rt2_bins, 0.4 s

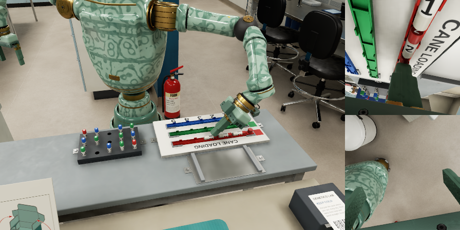R 318 -432 965, 0 0 -100, 0 -100 0, 110. L 373 547 892, 38 -53 -76, 82 58 1, 0. Base. Camera 1077 692 1457, -75 -32 -57, -39 92 0

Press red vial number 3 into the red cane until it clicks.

0 128 128 128 128 128 128 0 129 127 155 136 126 121 255 128 128 128
